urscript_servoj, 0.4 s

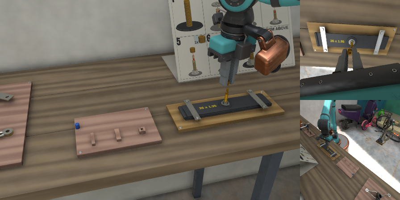R joints -21 -5 109 0 76 -152, 562 191 103, 0 0 -100, -13 -99 0, 12. Camera 151 756 504, 65 -50 -57, -61 -79 -1
servoj([-0.3637, -0.0915, 1.9050, 0.0003, 1.3223, -2.6496])
rq_move(227)

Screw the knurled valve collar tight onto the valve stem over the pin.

servoj([-0.3558, -0.0964, 1.9209, 0.0004, 1.3121, -2.6837])
rq_move(235)
